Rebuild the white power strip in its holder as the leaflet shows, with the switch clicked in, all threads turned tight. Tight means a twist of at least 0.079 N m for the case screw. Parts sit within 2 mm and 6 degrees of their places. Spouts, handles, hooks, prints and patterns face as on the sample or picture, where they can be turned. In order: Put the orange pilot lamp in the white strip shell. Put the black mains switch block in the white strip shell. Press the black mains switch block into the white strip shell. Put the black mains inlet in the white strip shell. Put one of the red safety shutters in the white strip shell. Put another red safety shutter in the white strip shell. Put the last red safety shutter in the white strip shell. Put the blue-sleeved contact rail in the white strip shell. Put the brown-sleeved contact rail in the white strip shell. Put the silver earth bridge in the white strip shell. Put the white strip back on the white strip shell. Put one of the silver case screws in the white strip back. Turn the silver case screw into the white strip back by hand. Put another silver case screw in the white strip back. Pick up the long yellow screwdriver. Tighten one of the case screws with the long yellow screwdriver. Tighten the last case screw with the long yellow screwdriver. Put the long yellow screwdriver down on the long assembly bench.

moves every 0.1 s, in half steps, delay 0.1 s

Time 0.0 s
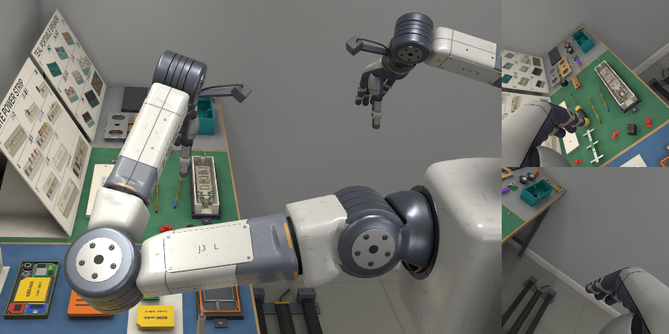C529 R577626545500600500490500600096t515488623i521606624m504606625r487607622l472604602e662594509 L484637499500600500510500400096t515512623i521394624m504394625r487393622l472396602e467633407

hold
Rm500498500
Ri498500500m500481499r500489501l500498501
Ri496500500m500456485r500458494l502476507
Ri495500500m502444462r502436467l506446496
Ri496500500m502457456r503447447l507438468
Rm502480467r502475452l504460454
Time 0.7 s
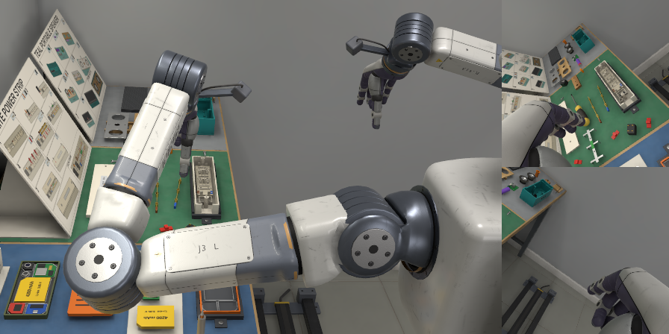C529 R577626545500600500490500600074t515488623i516605624m505549593r489544593l477552599e662594509 L484637499500600500510500400096t515512623i521394624m504394625r487393622l472396602e467633407

Rl502486464
Rm500498493r500500493l501500485
Rt500501501i500498501m500500495r500500497l501500493
Rt500512501i500483501
Ri500484501
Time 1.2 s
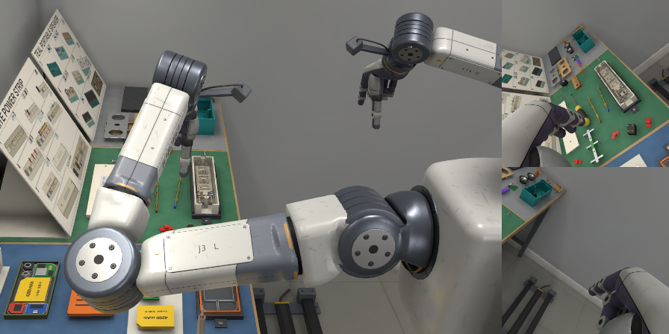C529 R577626545500600500490500600070t515488623i515604624m506543575r490540567l479539561e662594509 L484637499500600500510500400096t515512623i521394624m504394625r487393622l472396602e467633407

Rt500514501i500487500
Ri500489500
Rt500505498i500487500
Rt500509499i500487500
Rt500511500i500488500
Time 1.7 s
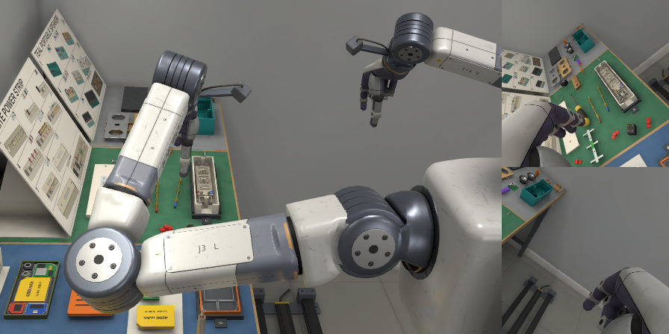C529 R577626545500600500490500600039t515506624i515577625m506544574r490540566l479539559e662594509 L484637499500600500510500400096t515512623i521394624m504394625r487393622l472396602e467633407

Rt500512500i500488500
Rt500511500i500493500
Rt500510500i500495500
Rt500510500i500497500
Rt500499500i500498500
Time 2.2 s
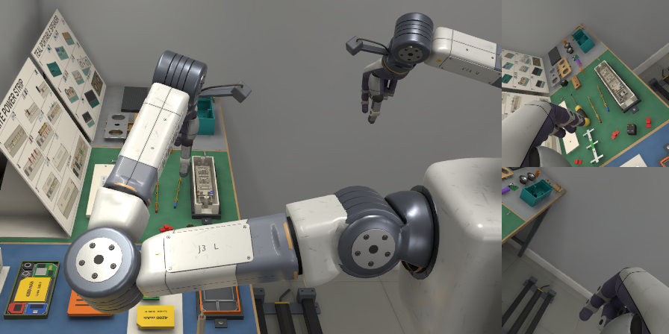C529 R577626545500600500490500600018t515522624i516567626m506544574r490540566l479539559e662594509 L484637499500600500510500400096t515512623i521394624m504394625r487393622l472396602e467633407

Rt501513497i502483495m500500499r500500499l500501499
Rt500504500i499499500m500500501r500500501l500501500
Rt500504500r500500501
Rt500502500i500501501m500500501r500500501
Rt499499501i499504501
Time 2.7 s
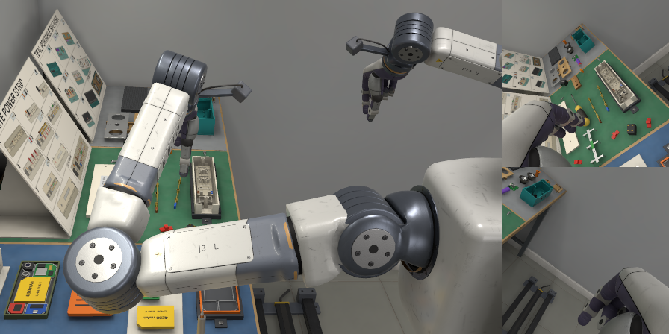C529 R577626545500600500490500600010t515528624i515563625m506544575r490540566l478539559e662594509 L484637499500600500510500400096t515512623i521394624m504394625r487393622l472396602e467633407

hold
hold
hold
hold
R500492500e500492500 L500492500e500492500
R500482500e500482500 L500482500e500482500
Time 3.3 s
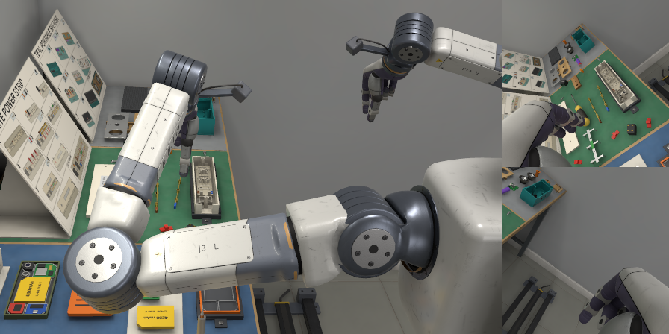C529 R577626545500600500490500600011t515528625i515565626m506544575r490540566l478540559e662594509 L484637499500600500510500400096t515512623i521394624m504394625r487393622l472396602e467633407

R500466500e500466500 L500466500e500466500
R500456500e500456500 L500456500e500456500
R500444500e500446500 L500444500e498446502
R500440498e498444498 L500440500e498442502
R500444500e500448498 L500444500e498446502
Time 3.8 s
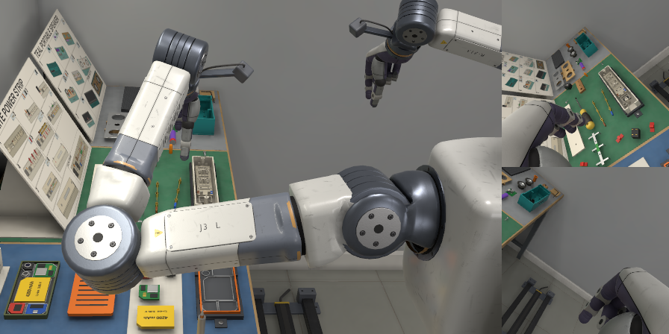C529 R577615545500600500490500600011t515528625i515565626m506544575r490540566l478540559e662583509 L484625499500600500510500400096t515512623i521394624m504394625r487393622l472396602e467621408

R500454500e500454500 L500454500e500454500
R500456500e500456500 L500456500e500456500
R500458500e500458500 L500458500e500458500
R500458500e500460500 L500460500e500460500
R500458500e500458500 L500458500e500458500
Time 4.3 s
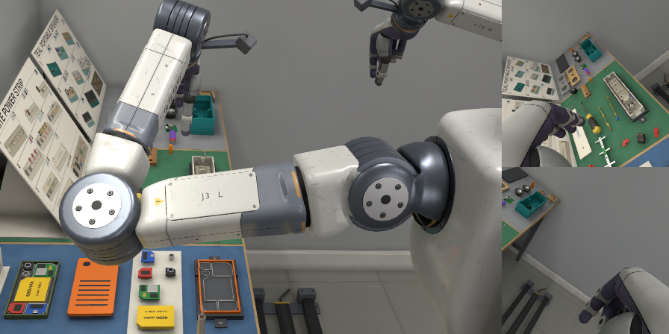C529 R577605545500600500490500600011t515528625i515565626m506544575r490540566l478540559e661574509 L484615499500600500510500400096t515512623i521394624m504394625r487393622l472396602e467613408

R500458500e500456500 L500458500e500456500
R500458500e500458500 L500458500e500458500
R500458500e500458500 L500458500e500458500
R500458500e500458500 L500458500e500458500
R500458500e500458500 L500458500e500458500
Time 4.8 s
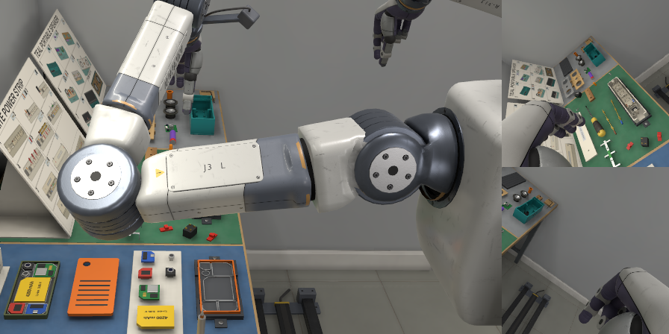C529 R577595545500600500490500600011t515528625i515565626m506544575r490540566l478540559e661564509 L484605499500600500510500400096t515512623i521394624m504394625r487393622l472396602e467602408

R500460500e500460500 L500460500e500460500
R500460500e500460500 L500460500e500462500
R500466500e500464502 L500466500e502464500
R500472500e502466502 L500472500e504470498
Le504484498
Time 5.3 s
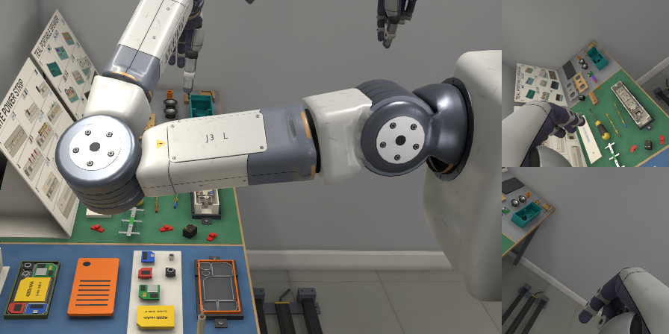C529 R577584544500600500490500600011t515528625i515565626m506544575r490540566l478540559e662553509 L484595499500600500510500400096t515512623i521394624m504394625r487393622l472396602e467591408

hold
hold
hold
hold
hold
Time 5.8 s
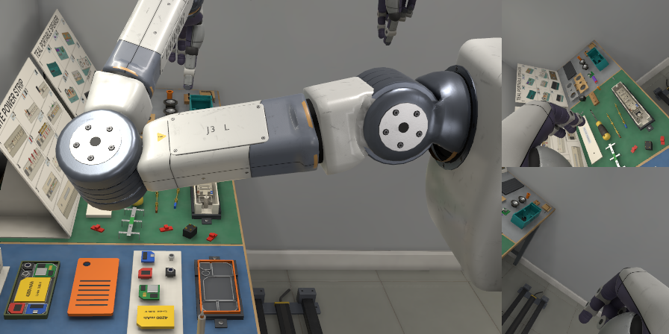C529 R577584545500600500490500600011t515528625i515565626m506544575r490540566l478540559e662552509 L484595499500600500510500400096t515512623i521394624m504394625r487393622l472396602e468591407

B501500501
B504500507
B509500516
L498500502 B515500526
B522500535
B528499545
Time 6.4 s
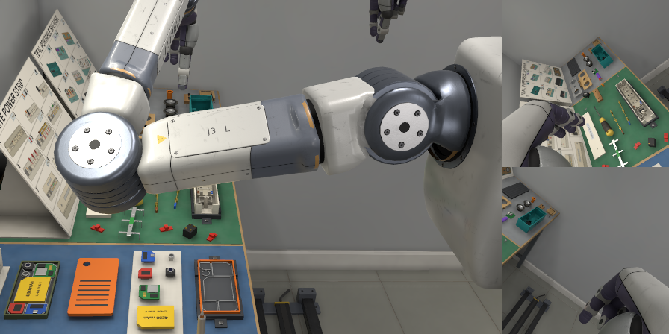C529 R572584546500600500486500599011t515528625i515565626m506544575r490540566l478540559e657552515 L480594496500600500514500401096t515512623i521394624m504394625r487393622l472396602e467591405

B533498553
B538497561
B543495568
B547491574
B550488578
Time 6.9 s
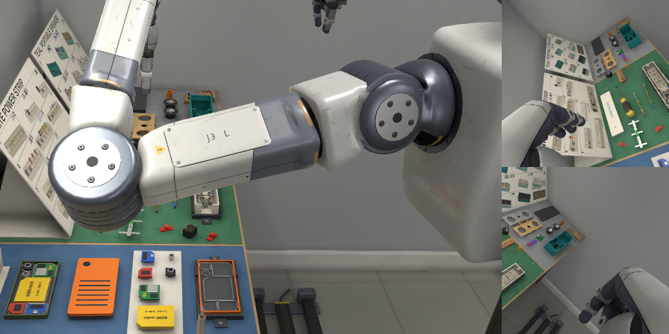C529 R540584555500600500465500594011t515528625i515565626m506544575r490540566l478540559e627552546 L461595486500600500535500406096t515512623i521394624m504394625r487393622l472396602e469591393

B554485583
B555481586
B554478586
B552475586
B550471586
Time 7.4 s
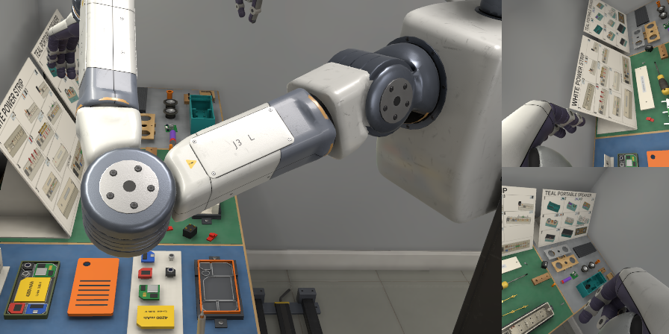C529 R501584559500600500439500579011t515528625i515565626m506544575r490540566l478540559e587552576 L446595470500600500561500421096t515512623i521394624m504394625r487393622l472396602e483591383

B546469583
B544468581
B538468576
B534468572
B528470565
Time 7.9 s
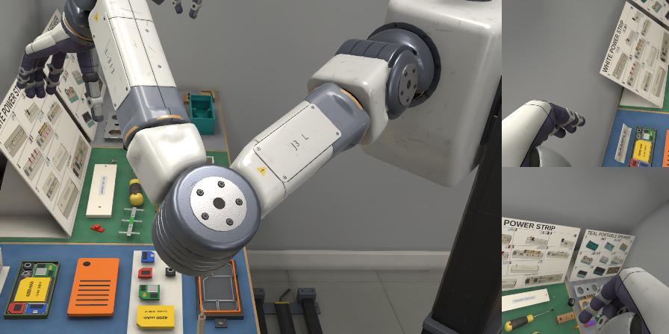C529 R473584553500600500419500558011t515528625i515565626m506544575r490540566l478540559e552552594 L446595453500600500581500442096t515512623i521394624m504394625r487393622l472396602e506591380

B523473557
B519476550
B515480541
B510484532
B506489522
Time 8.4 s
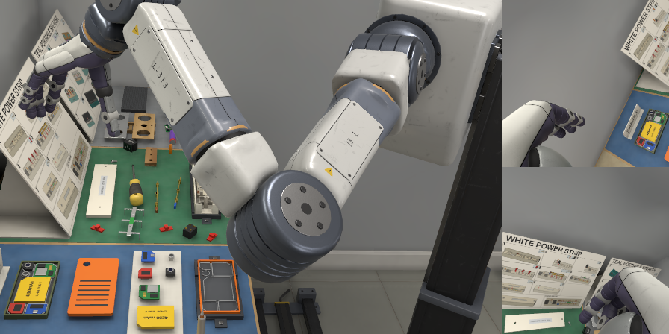C529 R460584545500600500409500543011t515528625i515565626m506544575r490540566l478540559e533552599 L452595441500600500590500457096t515512623i521394624m504394625r487393622l472396602e523591380

B504494512
B502497506
B502496508
B505492517
B508486528
